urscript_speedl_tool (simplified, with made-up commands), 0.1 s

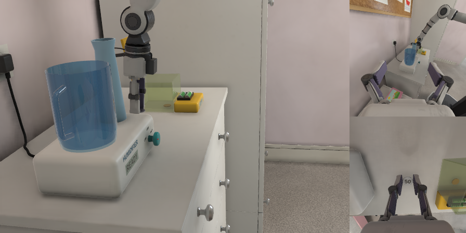R -115 287 910, -10 99 4, 23 -1 97, 26. L -152 -32 243, -15 8 99, 99 -4 16, 96. Camera 1143, -2 33 94, 100 6 0

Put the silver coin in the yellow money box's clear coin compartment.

right: speedl(in_tool([0.016, 0.061, -0.214, -0.03, 0.05, -0.20]), a=5)
right: rq_move(187)
left: speedl(in_tool([0.000, 0.000, 0.000, 0.00, 0.00, 0.00]), a=5)
left: rq_move(0)
